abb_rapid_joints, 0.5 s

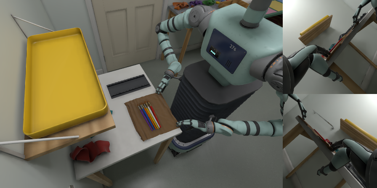R joints 24 59 -86 126 -52 -65 125, 316 -115 -16, 56 32 -76, 66 38 64, 74, tips 12 -4 104, 18 82 105, 3 83 106. L joints -24 31 -25 124 25 -4 -10, 315 147 -17, 56 -32 -77, -66 38 -64, 75, tips 12 4 105, 18 -83 106, 4 -83 105. Torso joints 227. Base. Camera 673 336 709, -26 -53 -80, -91 40 3
T_ROB_R: MoveAbsJ [24.0,58.5,-86.0,125.7,-51.7,-65.0,124.8], vmax, fine, tool0;
T_ROB_R: g_MoveTo 74.1;
T_ROB_R: Set_thumb [12.4,-4.1,104.4];
T_ROB_R: Set_index [17.9,82.5,105.1];
T_ROB_R: Set_middle [3.3,82.8,105.6];
T_ROB_L: MoveAbsJ [-24.2,31.3,-24.7,123.8,25.1,-4.1,-10.3], vmax, fine, tool0;
T_ROB_L: g_MoveTo 75.0;
T_ROB_L: Set_thumb [12.3,4.3,104.6];
T_ROB_L: Set_index [17.9,-83.3,105.6];
T_ROB_L: Set_middle [3.6,-83.2,105.4];
Set_torso [227.2];
Set_base [0.0,0.0,0.0];

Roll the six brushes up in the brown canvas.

T_ROB_R: MoveAbsJ [24.5,57.9,-85.6,126.0,-50.4,-64.9,123.6], vmax, fine, tool0;
T_ROB_R: g_MoveTo 58.2;
T_ROB_R: Set_thumb [12.6,2.4,104.8];
T_ROB_R: Set_index [17.8,76.4,105.5];
T_ROB_R: Set_middle [3.3,78.0,105.6];
T_ROB_L: MoveAbsJ [-23.9,30.3,-24.4,124.6,25.3,-6.0,-9.9], vmax, fine, tool0;
T_ROB_L: g_MoveTo 60.4;
T_ROB_L: Set_thumb [12.6,-1.7,104.9];
T_ROB_L: Set_index [17.9,-78.3,105.8];
T_ROB_L: Set_middle [3.6,-76.6,105.4];
